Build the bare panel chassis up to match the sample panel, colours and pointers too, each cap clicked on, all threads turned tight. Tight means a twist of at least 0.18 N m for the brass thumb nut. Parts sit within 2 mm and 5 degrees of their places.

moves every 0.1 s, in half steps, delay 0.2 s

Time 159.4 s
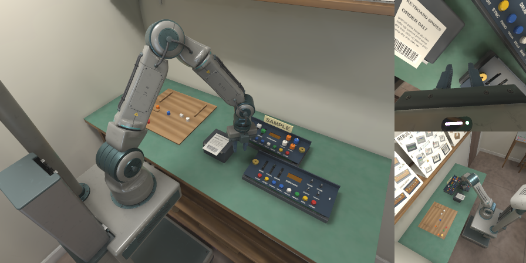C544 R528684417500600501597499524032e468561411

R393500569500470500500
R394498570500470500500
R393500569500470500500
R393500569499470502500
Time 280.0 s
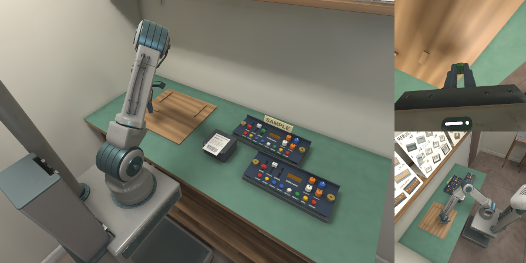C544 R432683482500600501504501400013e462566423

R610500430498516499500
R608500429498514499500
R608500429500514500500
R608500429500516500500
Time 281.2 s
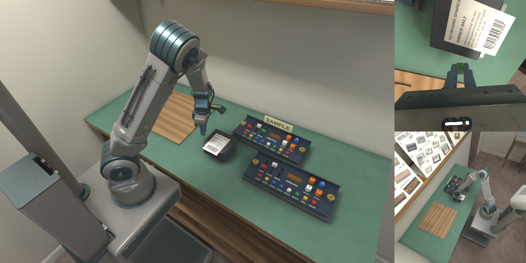C544 R501683436500600500472500404013e484558381

R608500429500514500500
R608500429501516498500
R608500429499516497500
R608500429498514499500e536528451
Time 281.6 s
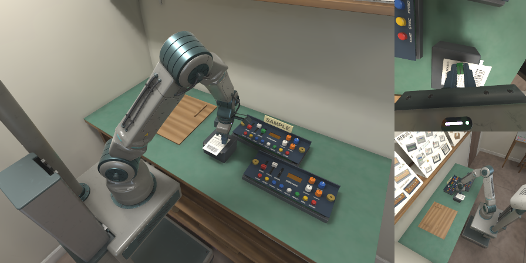C544 R524683421499600501461500408013e491561370

R608502429500514500500
R610502430500514500500
R608500429501516498500
R607500431499516497500
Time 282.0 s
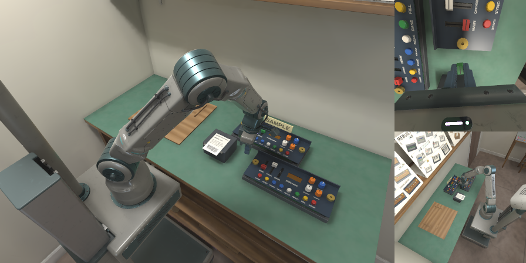C544 R547683405499600500452500413013e498568360

R599504436498514499500
R586510443500512500500
R560518462
R534522479499504497500
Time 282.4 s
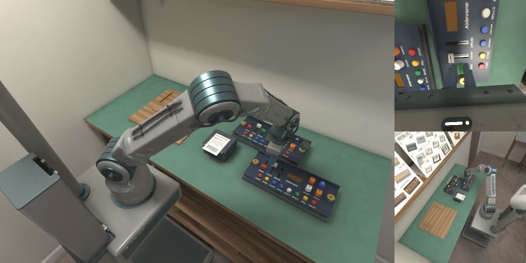C544 R568684392499600500443500418013e506577354

R513516491
R503506499
hold
hold
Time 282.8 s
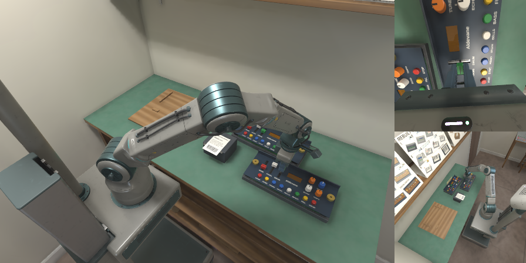C544 R573687389500600500441500419013e508580353

hold
hold
R500508500
R499516502
R499520502
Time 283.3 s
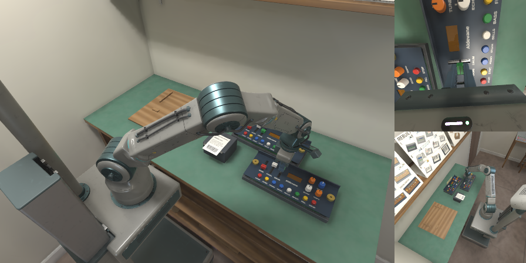C544 R572688389500600500441500419013e508580354

R500518500
R500514500
R500510500
R500508500
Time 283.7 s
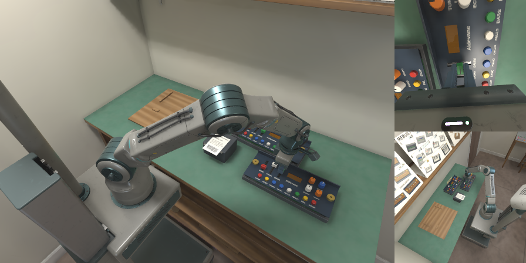C544 R573691389500600500441500419013e510582354

R500508500
hold
hold
hold
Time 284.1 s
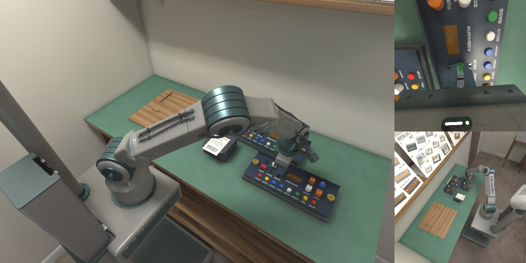C544 R572693389500600500441500419013e510583354

R500504500
R500510500
R500514500
R500514500
R500516500
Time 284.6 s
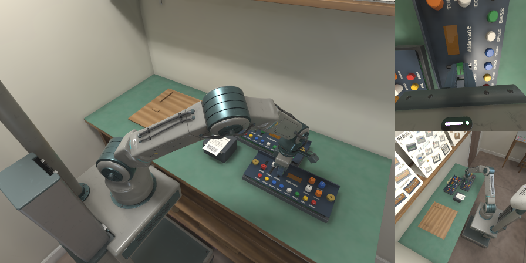C544 R572694389500600500441500419013e511583354

R500512500
R500506500
R500498500
R500496500
hold
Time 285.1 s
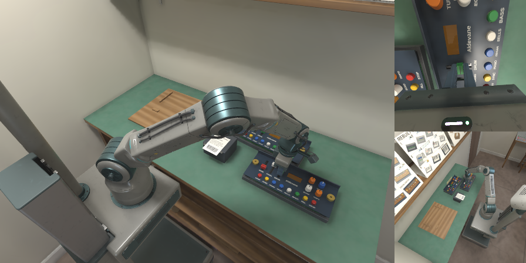C544 R572694389500600500441500419013e510583354

hold
R500498500500500500510
R500500500500500500505
hold
R500502500
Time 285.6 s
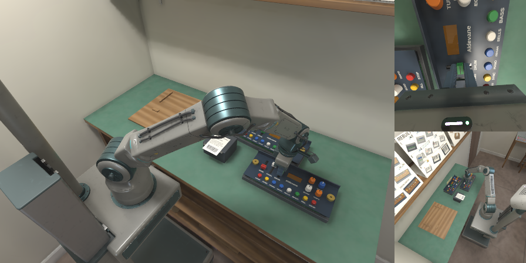C544 R572693389500600500441500419023e511583354

hold
hold
hold
hold
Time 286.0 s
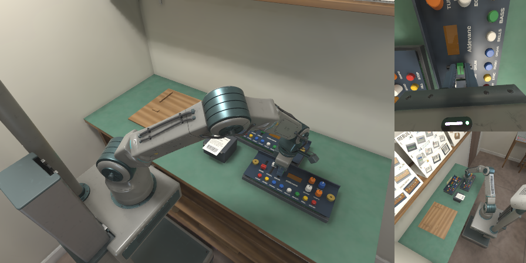C544 R572694389500600500441500419018e511584354

R500478500500504500500
R503456499500512500500
R507440494500534500500
R509438491500558500525
R514444489500574500500
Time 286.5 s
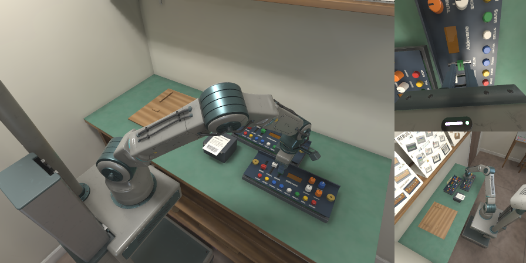C544 R573686388500600500432500426018e508580355

R515454487499580502500
R515462487499582502500e490488513
R515466487500584500500
R513472486500584500500
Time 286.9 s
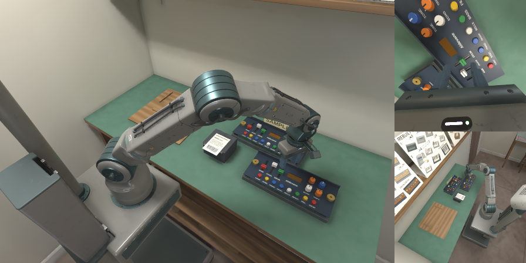C544 R576676386500600500403500475043e504575358

R515472487499582502500
R514476489499578502500
R513478491498570499500
R509484491498552499500
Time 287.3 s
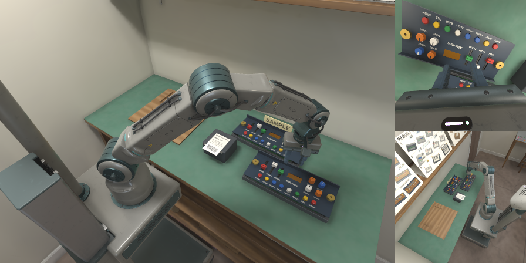C544 R579670383500600500406500534043e503573362

R507488494500534500500
R504494497500516500500
R500498500500504500500
hold
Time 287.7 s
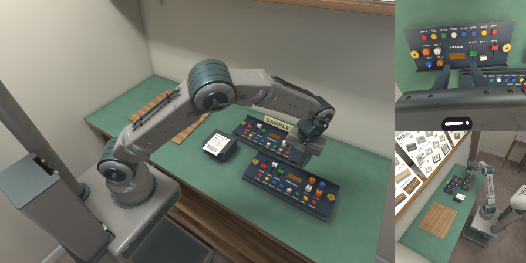C544 R580667382500600500419500559043e503572364

hold
hold
hold
hold
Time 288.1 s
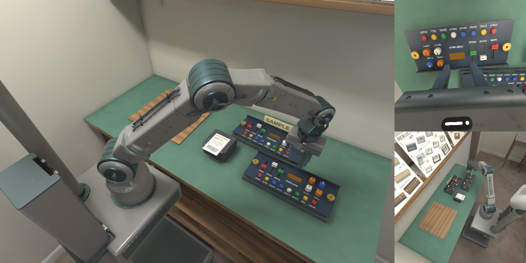C544 R580667382500600500419500559043e503572364

hold
hold
hold
hold
